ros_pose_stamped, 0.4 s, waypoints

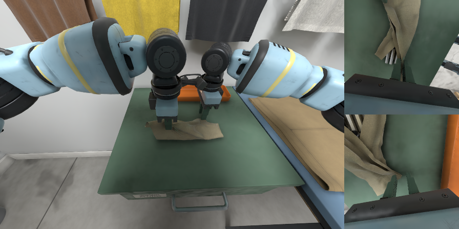R 567 -122 831, 0 0 -100, 100 4 0, 26. L 477 11 873, 1 -1 -100, -100 -1 -1, 7. Base. Head 0 45. Camera 242 0 1152, 71 0 -71, 0 -100 0
right_pose: {position: {x: 0.5667, y: -0.1219, z: 0.8311}, orientation: {x: -0.694, y: -0.720, z: 0.003, w: 0.000}}
right_gripper: {position: 0.0256}
left_pose: {position: {x: 0.4767, y: 0.0107, z: 0.8735}, orientation: {x: -0.711, y: 0.703, z: -0.006, w: 0.001}}
left_gripper: {position: 0.0069}
base: {forward: 0.0000, left: 0.0000, turn_left: 0.000}
head: {pan: -0.002, tilt: 0.786}

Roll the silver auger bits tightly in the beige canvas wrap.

right_pose: {position: {x: 0.5668, y: -0.1219, z: 0.8174}, orientation: {x: -0.694, y: -0.720, z: 0.002, w: 0.000}}
left_pose: {position: {x: 0.4767, y: 0.0107, z: 0.8736}, orientation: {x: -0.711, y: 0.703, z: -0.006, w: 0.001}}
left_gripper: {position: 0.0067}
head: {pan: -0.003, tilt: 0.783}
